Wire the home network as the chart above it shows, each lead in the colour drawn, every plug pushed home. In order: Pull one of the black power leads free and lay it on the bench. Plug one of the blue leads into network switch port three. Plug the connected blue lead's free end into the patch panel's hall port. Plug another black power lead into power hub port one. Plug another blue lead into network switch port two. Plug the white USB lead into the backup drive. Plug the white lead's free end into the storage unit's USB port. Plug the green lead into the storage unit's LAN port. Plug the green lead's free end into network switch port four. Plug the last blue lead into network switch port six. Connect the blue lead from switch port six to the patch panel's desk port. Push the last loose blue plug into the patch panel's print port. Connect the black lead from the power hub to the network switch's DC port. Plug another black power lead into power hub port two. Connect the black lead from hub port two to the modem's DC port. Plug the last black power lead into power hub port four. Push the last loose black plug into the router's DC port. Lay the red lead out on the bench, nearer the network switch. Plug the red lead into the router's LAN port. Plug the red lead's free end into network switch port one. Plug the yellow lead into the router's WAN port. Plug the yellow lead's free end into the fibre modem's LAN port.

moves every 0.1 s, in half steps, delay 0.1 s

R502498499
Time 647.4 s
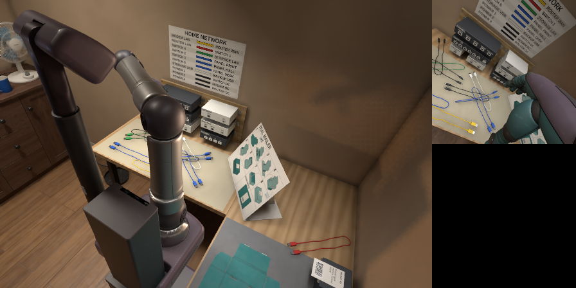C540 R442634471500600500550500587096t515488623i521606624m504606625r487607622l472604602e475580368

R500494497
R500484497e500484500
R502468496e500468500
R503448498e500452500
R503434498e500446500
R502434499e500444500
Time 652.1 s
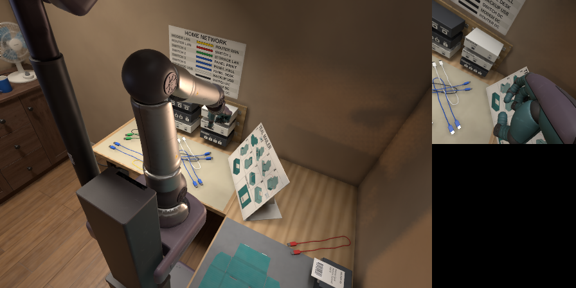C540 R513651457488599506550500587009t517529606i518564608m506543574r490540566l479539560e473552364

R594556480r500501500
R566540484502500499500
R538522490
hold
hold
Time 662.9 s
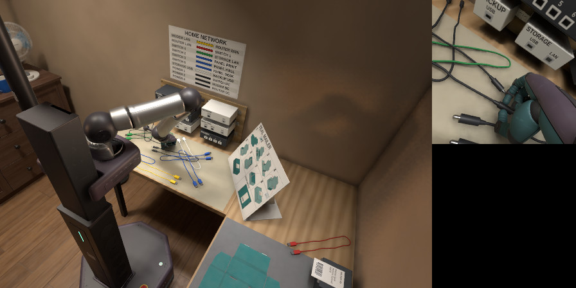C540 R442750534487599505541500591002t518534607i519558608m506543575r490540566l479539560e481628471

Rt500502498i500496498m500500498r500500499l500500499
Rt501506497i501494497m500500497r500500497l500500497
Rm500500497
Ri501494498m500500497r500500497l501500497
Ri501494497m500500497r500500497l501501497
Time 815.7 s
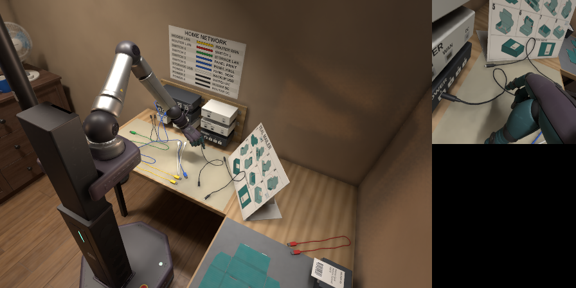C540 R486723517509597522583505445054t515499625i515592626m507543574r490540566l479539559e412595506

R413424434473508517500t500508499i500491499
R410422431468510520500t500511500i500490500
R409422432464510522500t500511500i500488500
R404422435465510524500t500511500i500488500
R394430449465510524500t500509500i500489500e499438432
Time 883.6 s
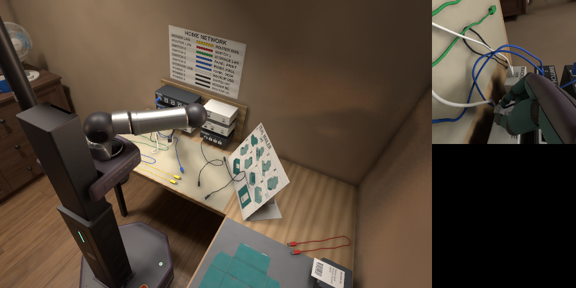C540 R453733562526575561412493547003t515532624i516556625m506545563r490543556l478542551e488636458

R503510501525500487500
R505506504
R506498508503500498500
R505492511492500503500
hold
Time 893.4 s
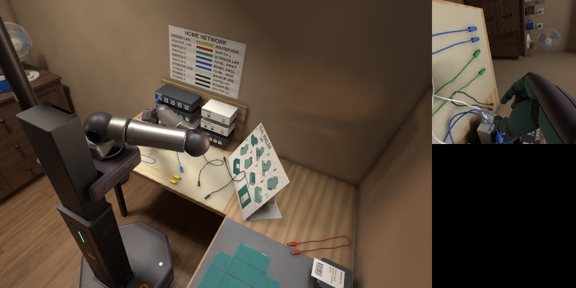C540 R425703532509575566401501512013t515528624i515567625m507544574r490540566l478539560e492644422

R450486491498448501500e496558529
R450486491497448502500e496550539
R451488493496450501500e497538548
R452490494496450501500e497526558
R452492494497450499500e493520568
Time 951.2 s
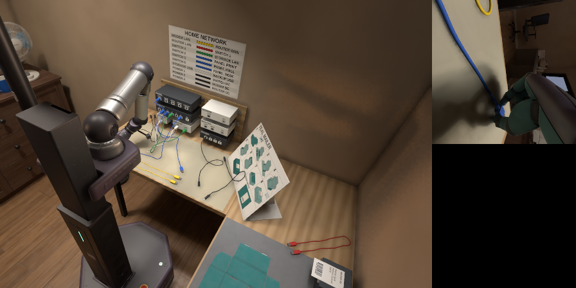C540 R370745520434573515478500402005t515532625i515561626m506543574r490540566l478539560e424622514

R501498497t500502499i500497499
Rt501506498i501494498m500500499r500500499l501500499
Rt501511496i501490496m500500497r500500497l501500497
Rt501512496i502489496
Rt501513496i502488496m500500497r500500497l501500497
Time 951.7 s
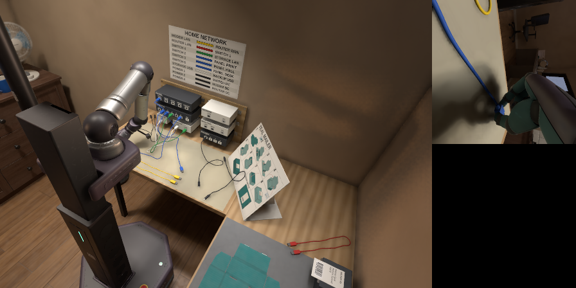C540 R370745520434573515478500402003t515533624i516560625m506543572r490540564l479539558e424622514

Rm500500497r500500497l501501497
Rm500500497
Rm500500497r500500497l500500498
Rm500500497l500500498
Rm500500497r500501497l500500498
R502484499t502519493i503482493m500500497l500501499
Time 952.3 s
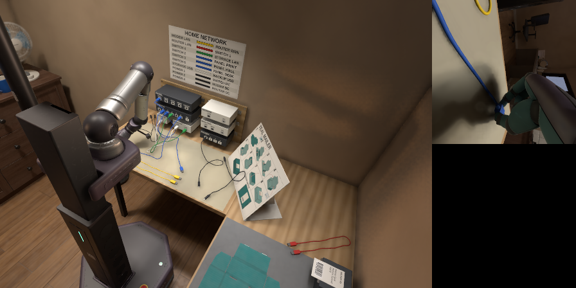C540 R370745520434573515478500402003t515534624i516560625m507544566r490540558l479540553e424622514

R502458499500502500500t503526490i505475489m500501498l500501499
R504428499500512500500t503527489i505474488m500501498r499501499
R512404499500524500500m500501498l500501499
R523398501501536502500r500501499
R532402504501544502500r500501499l500501499
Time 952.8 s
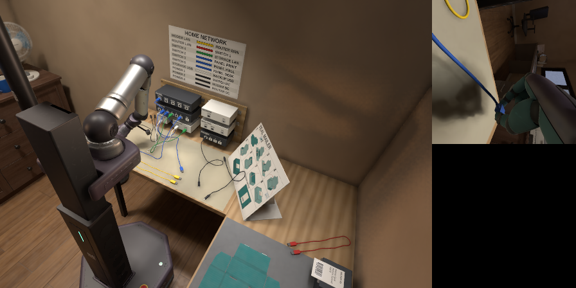C540 R372732521436573522468500405002t515535624i516559625m507545563r490542557l478541551e428609509

R539412507500548500500
R543418509500550500500
R544422511500550500500
R548424513501550502500
R548424513501550502500
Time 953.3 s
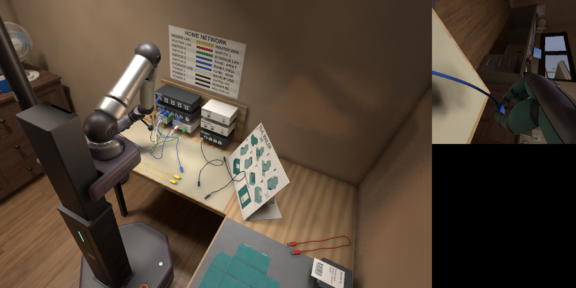C540 R381715524447573543437500422002t515535624i516559625m507545563r490542556l478542551e438593497

R549424515501548502500e536436426
R548426513500548500500
R549426515500548500500
R549428517500550500500
R551430521501550502500
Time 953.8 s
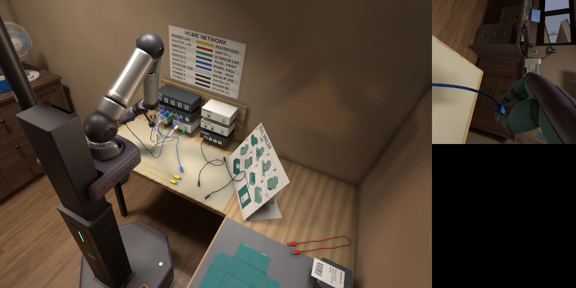C540 R392699529467573559413500451002t515535624i516559625m507545563r490542556l478542551e443579481

R553438527501550502500
R557444533500550500500
R560456541500550500500
R563468549500550500500
R562482554501550502500
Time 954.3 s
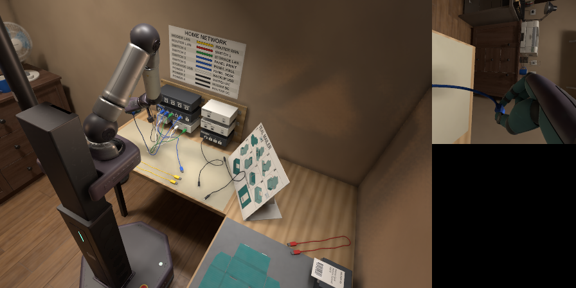C540 R404690536487573567402500481002t515535624i516559625m507545563r490542556l478542551e442571470

R563492559500550500500
R562498562502548499500t504526489r500501500
R562502562502548499500
R561504563502550499500
R561506563500550500500
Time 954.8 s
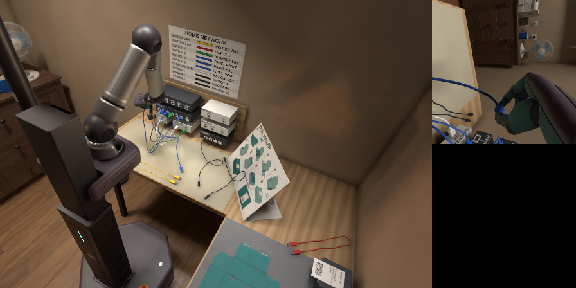C540 R417689549510573567401500515002t515535624i516559625m507545563r490543556l478542551e445572470

R561506567500548500500
R563510573500544500500
R562512576502536499500
R558514569502524499500
R545512554
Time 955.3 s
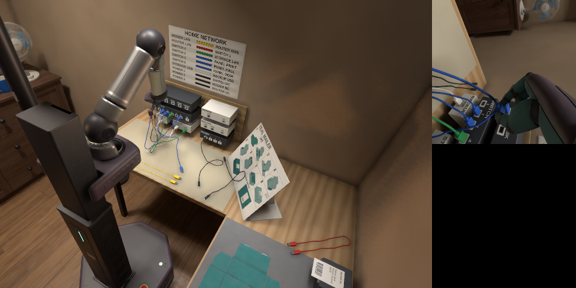C540 R430692564529573561410500543002t515535624i516559625m507545563r490543556l478542551e447577475

hold
R512502511500502500500
R503498501
hold
hold
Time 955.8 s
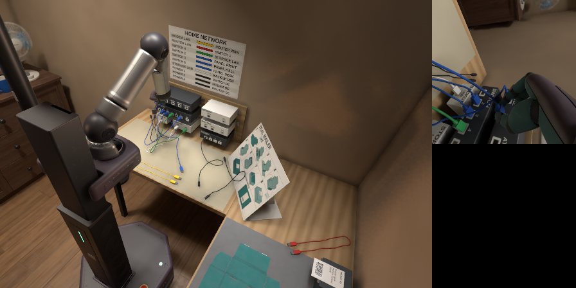C540 R434693568530574561411500545002t515535624i516559625m507545563r490543556l478542551e448579477

hold
hold
hold
hold
hold
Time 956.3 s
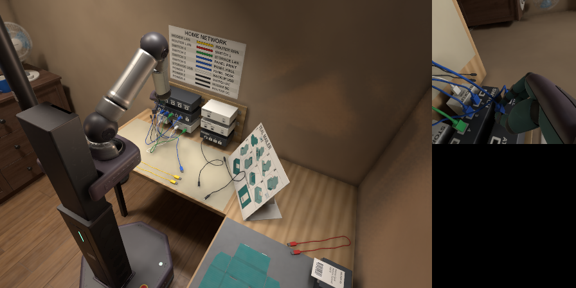C540 R434693568530573561411500545002t515535624i516559625m507545563r490543556l478542551e448579477

hold
hold
hold
hold
hold
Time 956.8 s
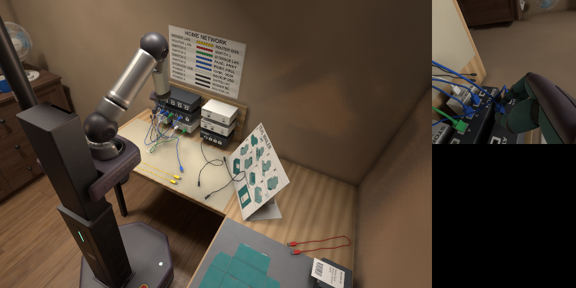C540 R434693568530573561411500545002t515535624i516559625m507545563r490543556l478542551e448579477

hold
hold
hold
hold
hold
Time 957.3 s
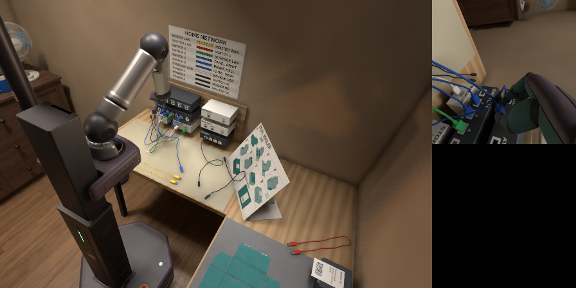C540 R434693568530573561411500545002t515535624i516559625m507545563r490543556l478542551e448579477

R503500501502500506500
R505500504504500512500
R507500507504500512500
R507500507
R507500507
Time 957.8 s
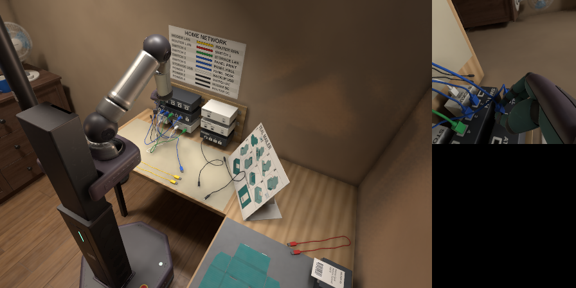C540 R435693569526574562411495545002t515535624i516559625m507545563r490543556l478542551e451581477

R505498507
hold
R501498502
hold
hold
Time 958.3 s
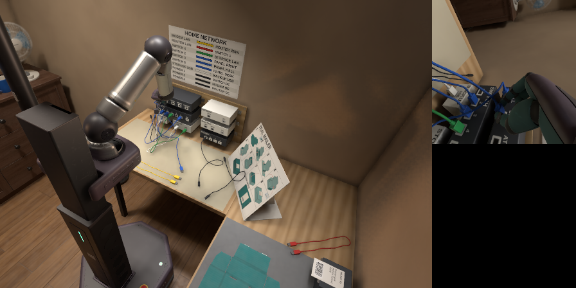C540 R435693570526574562411494545002t516535624i516559625m507545563r490543556l478542551e452582477

R504500502t503533485i506467483
R506500505500498500500t504534484i507466482
R507500507500496500500t504534483
R508498509500494500500
R511498509500492500500
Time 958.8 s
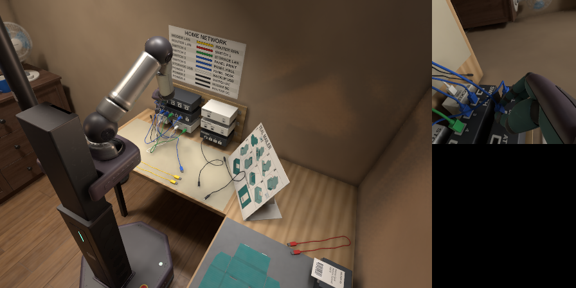C540 R436693571525574562410494543002t516535624i516559625m507545563r490543556l478542551e452583477

R511500509503492501500
R512500511
R512500514502496499500
R514500517
R513500518
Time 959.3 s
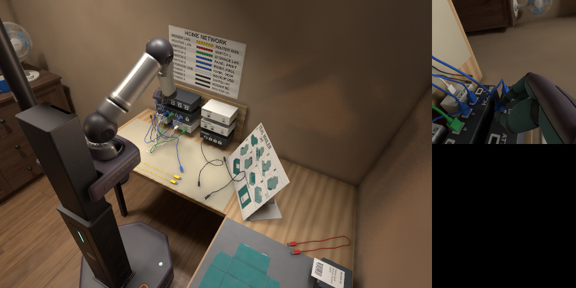C540 R436693572522574564408494539001t517536624i516560625m507545563r490543556l478542551e453584478

hold
hold
Rt501533484i507465481
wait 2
R505500504t500518494i503481493
R501500497t500501500i499500500
R501500497t500498500i499502500
